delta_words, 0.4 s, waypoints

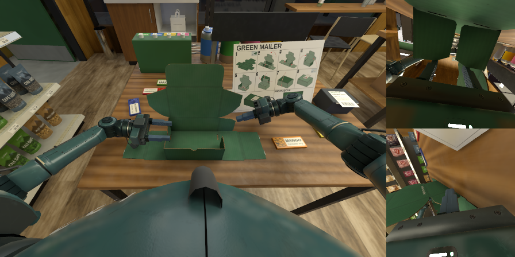R 203 471 452, -89 46 3, 46 89 2, 0. L -95 426 348, 100 10 0, 0 -2 100, 59. Base. Head 3 50. Camera 517, 0 77 64, 100 0 0

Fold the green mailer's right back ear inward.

R left 40 near 10 tipright 2 L left 4 down 18 away 1 tipnear 2 ccw 1 tipleft 2 open 2 B499500500 E500500
